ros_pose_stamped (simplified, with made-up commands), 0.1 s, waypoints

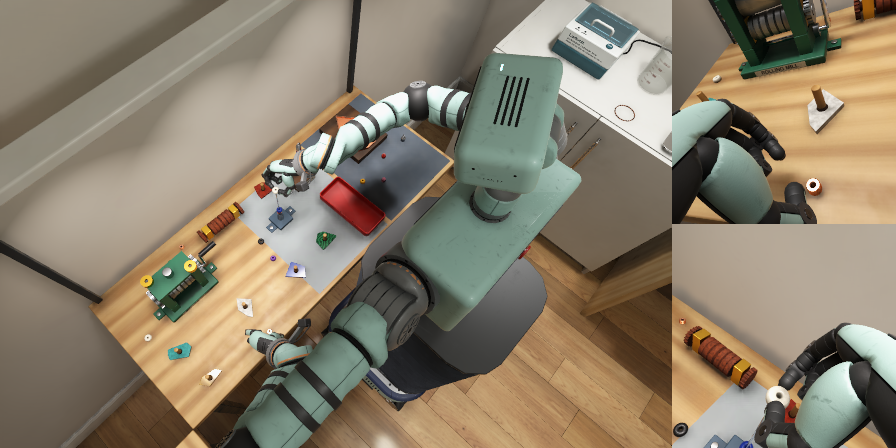R 430 142 990, -6 40 -91, 99 15 0, 6, tips 14 25 90, 15 51 92, 6 37 59. L 213 383 855, 21 -30 -93, -81 -58 0, 13, tips 14 -21 90, 14 -57 91, 5 -37 62. Base. Camera -21 432 1970, 26 -31 -91, -71 -70 3
right_pose: {position: {x: 0.4296, y: 0.1417, z: 0.9905}, orientation: {x: -0.638, y: -0.741, z: -0.137, w: 0.157}}
right_gripper: {position: 0.0060}
right_thumb: {thumb_x: 0.0142, thumb_y: 0.0251, thumb_z: 0.0904}
right_index: {index_x: 0.0150, index_y: 0.0506, index_z: 0.0917}
right_middle: {middle_x: 0.0055, middle_y: 0.0368, middle_z: 0.0589}
left_pose: {position: {x: 0.2132, y: 0.3833, z: 0.8545}, orientation: {x: 0.874, y: -0.448, z: 0.167, w: 0.088}}
left_gripper: {position: 0.0131}
left_thumb: {thumb_x: 0.0137, thumb_y: -0.0212, thumb_z: 0.0905}
left_index: {index_x: 0.0143, index_y: -0.0573, index_z: 0.0911}
left_middle: {middle_x: 0.0055, middle_y: -0.0365, middle_z: 0.0620}
base: {forward: 0.0000, left: 0.0000, turn_left: 0.000}

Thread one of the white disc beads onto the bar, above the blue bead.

right_pose: {position: {x: 0.4297, y: 0.1420, z: 0.9682}, orientation: {x: -0.640, y: -0.739, z: -0.139, w: 0.159}}
right_gripper: {position: 0.0037}
right_thumb: {thumb_x: 0.0142, thumb_y: 0.0265, thumb_z: 0.0896}
right_index: {index_x: 0.0149, index_y: 0.0487, index_z: 0.0909}
right_middle: {middle_x: 0.0054, middle_y: 0.0368, middle_z: 0.0594}
left_pose: {position: {x: 0.2132, y: 0.3831, z: 0.8542}, orientation: {x: 0.872, y: -0.451, z: 0.168, w: 0.088}}
left_gripper: {position: 0.0137}
left_thumb: {thumb_x: 0.0137, thumb_y: -0.0211, thumb_z: 0.0905}
left_index: {index_x: 0.0141, index_y: -0.0574, index_z: 0.0911}
left_middle: {middle_x: 0.0055, middle_y: -0.0365, middle_z: 0.0621}
base: {forward: 0.0009, left: 0.0000, turn_left: 0.001}
